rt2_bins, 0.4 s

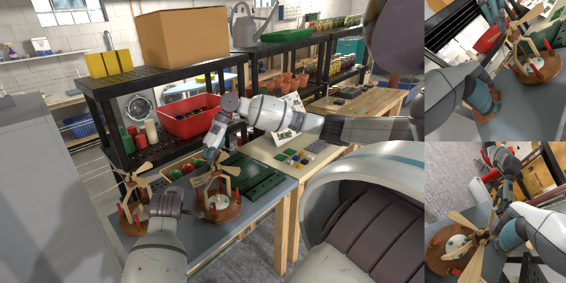R 752 70 1029, 26 13 -96, -45 89 0, 0, tips 22 44 153, 24 71 155, 9 56 79. L 662 291 928, 33 2 -94, -85 45 -28, 16, tips 21 -33 153, 23 -84 155, 9 -54 93. Base. Camera 1 453 1546, 79 -42 -46, -52 -85 -11

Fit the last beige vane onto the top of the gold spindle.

0 130 127 117 127 132 115 255 128 128 128 128 128 128 128 128 128 128 128 128 128 128 128 221 128 128 128 128 128 128 128 128 128 128 128 128
